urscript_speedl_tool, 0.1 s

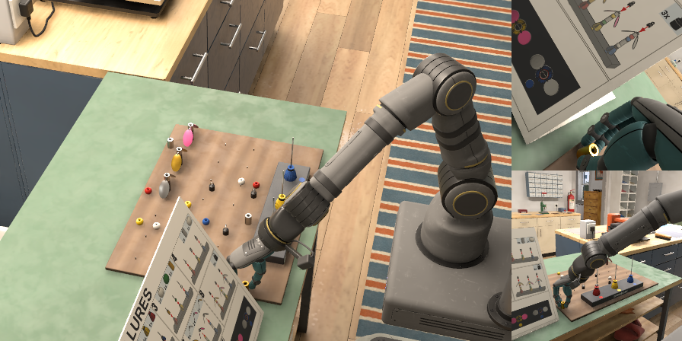R 11 1207 1012, 0 100 0, -99 0 -11, 9, tips 12 27 104, 20 48 106, 6 50 105. Base. Camera 1232, 2 67 74, 100 -3 0

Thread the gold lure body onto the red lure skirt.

speedl(in_tool([0.000, 0.000, 0.000, 0.00, 0.00, 0.00]), a=5)
rq_move(255)
set_thumb([0.000, 0.000, 0.000])
set_index([0.000, 0.000, 0.000])
set_middle([0.000, 0.000, 0.000])
set_base([0.000, 0.000, 0.00])
